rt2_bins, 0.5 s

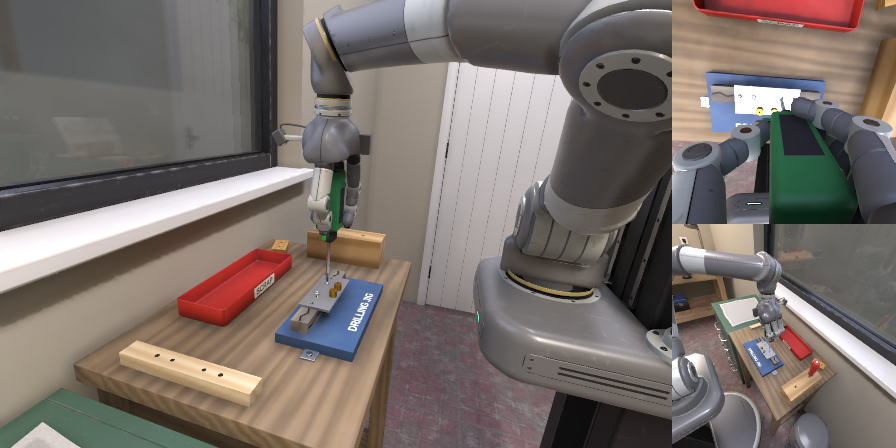R 435 54 1028, 2 -9 -100, 4 -99 9, 35, tips 0 -25 174, 30 16 175, 0 34 179, -30 16 175. Camera 242 616 1200, 29 -91 -29, -95 -32 5

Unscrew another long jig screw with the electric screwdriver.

0 128 128 129 128 128 128 220 128 128 128 128 128 128 128 128 128 128 128 128
